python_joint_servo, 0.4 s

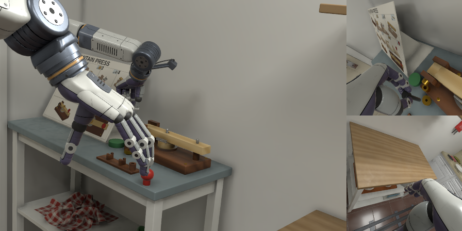R joints -31 118 30 128 -109 52 -113, 488 -282 1161, 0 0 -100, 100 0 0, 96, tips 15 -12 123, 21 106 124, 4 106 125, -13 107 122, -28 104 102. L joints 81 69 -93 85 62 -105 134, 477 563 1032, 0 -1 -100, 47 -88 1, 8, tips 16 -34 124, 24 -55 125, 6 -58 126, -10 -42 56, -22 -42 51. Torso joints 811. Base. Camera 562 -963 1409, 3 97 -24, 100 -1 8
right.servo_j([-0.543, 2.063, 0.526, 2.237, -1.899, 0.915, -1.966])
right.gripper.move(0.096)
right.move_thumb(0.015, -0.012, 0.123)
right.move_index(0.021, 0.106, 0.124)
right.move_middle(0.004, 0.106, 0.125)
right.move_ring(-0.013, 0.107, 0.122)
right.move_little(-0.028, 0.104, 0.102)
left.servo_j([1.422, 1.209, -1.620, 1.491, 1.083, -1.837, 2.332])
left.gripper.move(0.008)
left.move_thumb(0.016, -0.034, 0.124)
left.move_index(0.024, -0.055, 0.125)
left.move_middle(0.006, -0.058, 0.126)
left.move_ring(-0.010, -0.042, 0.056)
left.move_little(-0.022, -0.042, 0.051)
torso.move(0.811)
base.move(0.000, 0.000, 0.000)

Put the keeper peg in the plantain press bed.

right.servo_j([-0.543, 2.062, 0.525, 2.236, -1.901, 0.914, -1.967])
left.servo_j([1.402, 1.180, -1.658, 1.325, 1.084, -1.751, 2.300])
left.gripper.move(0.000)
left.move_thumb(0.017, -0.055, 0.116)
left.move_index(0.021, -0.046, 0.122)
left.move_middle(0.005, -0.046, 0.120)
left.move_ring(-0.010, -0.043, 0.055)
left.move_little(-0.022, -0.042, 0.050)
base.move(0.000, 0.000, 0.001)
